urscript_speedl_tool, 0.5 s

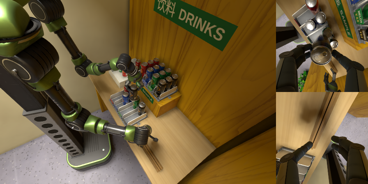R 92 880 323, 0 100 -1, -48 -1 -88, 49, tips 0 -33 145, 12 32 146, -12 33 146. L 18 708 618, -1 100 1, 100 1 -4, 49, tips 0 32 144, 12 -34 146, -12 -33 146. Base. Camera 1010, 5 77 64, 100 -6 0

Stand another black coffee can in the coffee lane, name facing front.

speedl(in_tool([0.000, 0.000, 0.000, 0.00, 0.00, 0.00]), a=5) # right
rq_move(155) # right
set_thumb([0.000, 0.000, 0.000]) # right
set_index([0.000, 0.000, 0.000]) # right
set_middle([0.000, 0.000, 0.000]) # right
speedl(in_tool([-0.086, 0.030, 0.091, 0.01, 0.00, 0.25]), a=5) # left
rq_move(186) # left
set_thumb([0.000, 0.000, 0.000]) # left
set_index([0.000, 0.000, 0.000]) # left
set_middle([0.000, 0.000, 0.000]) # left
set_base([0.000, 0.000, 0.000])
